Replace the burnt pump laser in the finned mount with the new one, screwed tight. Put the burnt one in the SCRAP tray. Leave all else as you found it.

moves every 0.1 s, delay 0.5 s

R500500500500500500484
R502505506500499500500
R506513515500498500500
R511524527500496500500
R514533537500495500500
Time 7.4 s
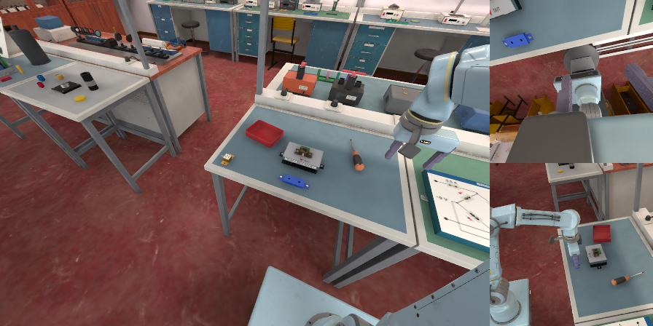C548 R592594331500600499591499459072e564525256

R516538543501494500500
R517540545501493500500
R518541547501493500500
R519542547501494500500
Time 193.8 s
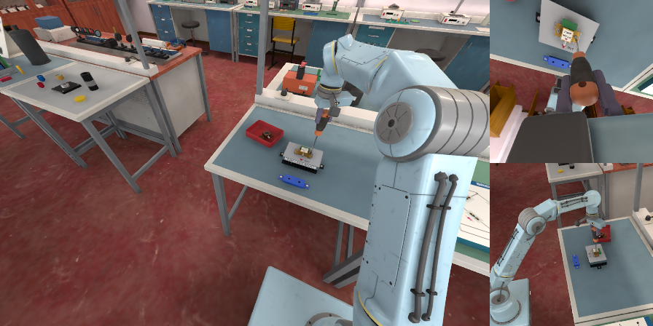C549 R562604381502600498594499533030e563545300

R506500500500449500500
R506500500501453500500
R504500500501470500500
hold
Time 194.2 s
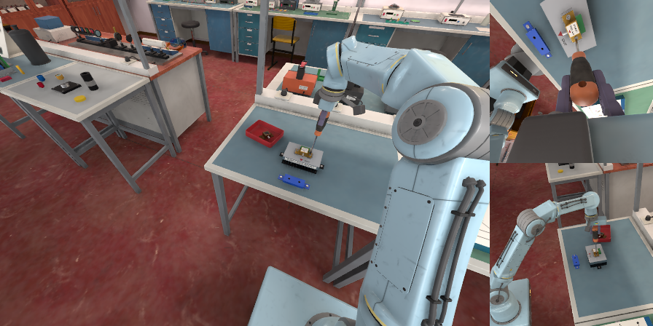C548 R565604379502600500532499595030e568544297

R500500501500499500500
hold
R500501500
R500504500
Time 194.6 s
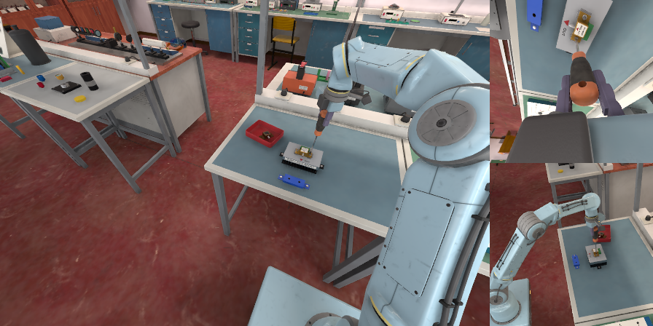C548 R567604379502600502469499595030e573544296

R500507500500503500500
R497506499499521500500
R494502499499540500500
R493502500499549500500
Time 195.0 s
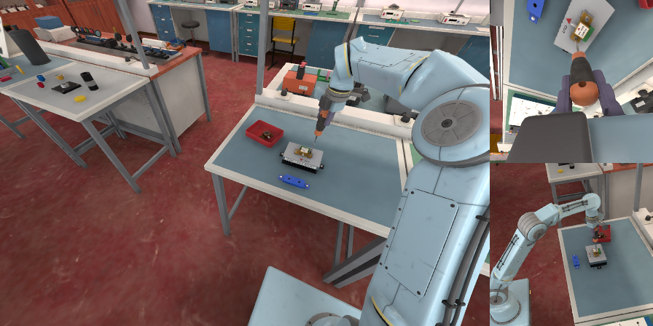C549 R567604379502600502468499595030e573544297

R493502501499552500500
R494502503499552500500
R494502504499552500500
R495502505499554500500e491504507
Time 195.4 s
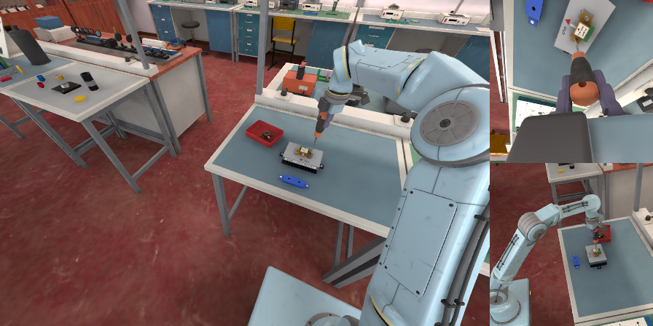C548 R567605379502600502489499599030e571544297

R496502505499554500500
R498502506499555500500
R499502507499556500500
R500502507498556500500
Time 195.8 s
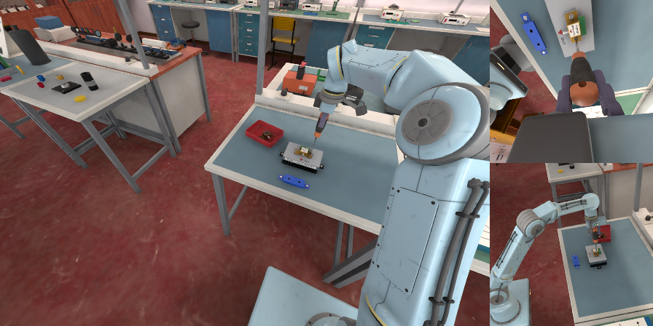C548 R564605379502600500562499579030e565544299

R502502506498556500500
R503502506499556500500
R504503505498556501500
R505503504498556501500
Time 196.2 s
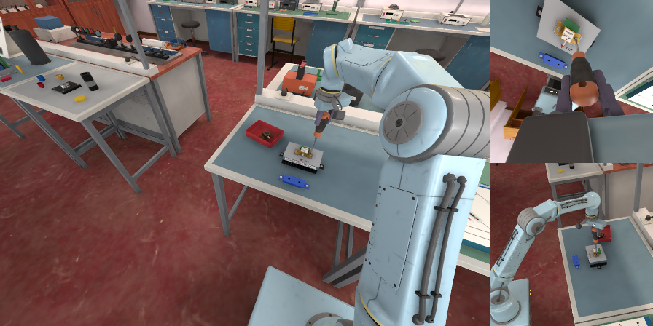C548 R562605382501600499600499499030e561546302

R498500499500486500500
R496500497
hold
hold
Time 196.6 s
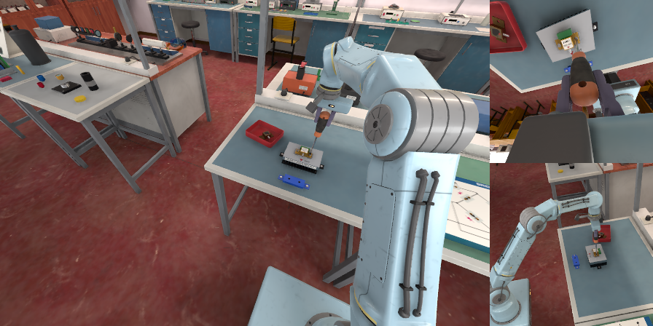C548 R563605385500600499575499434030e558549305

hold
R500496500
R500493500500497500500
R499488498501491500500
